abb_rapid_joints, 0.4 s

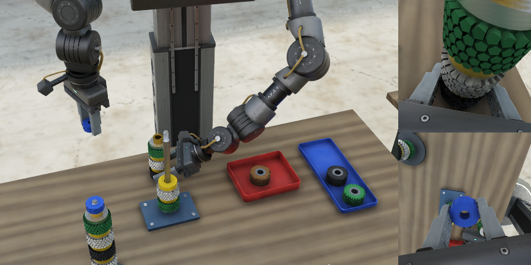R joints 116 37 -128 106 -64 14 -145, 518 -312 1079, 0 0 -100, -87 -50 0, 35. L joints 54 4 -119 68 0 14 -128, 387 -151 786, -14 -85 -50, -99 16 0, 56. Torso joints 846. Camera 1532 -260 1890, -75 15 -64, 19 98 1
T_ROB_R: MoveAbsJ [116.0,37.3,-127.6,105.6,-64.4,14.3,-145.2], vmax, fine, tool0;
T_ROB_R: g_MoveTo 34.9;
T_ROB_L: MoveAbsJ [53.7,3.7,-119.1,68.2,-0.3,14.1,-127.9], vmax, fine, tool0;
T_ROB_L: g_MoveTo 56.4;
Set_torso [845.8];

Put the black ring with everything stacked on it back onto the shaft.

T_ROB_R: MoveAbsJ [116.0,37.3,-127.6,105.7,-64.4,14.2,-145.2], vmax, fine, tool0;
T_ROB_R: g_MoveTo 25.3;
T_ROB_L: MoveAbsJ [59.5,7.1,-117.2,80.6,-2.9,7.7,-125.0], vmax, fine, tool0;
T_ROB_L: g_MoveTo 46.4;
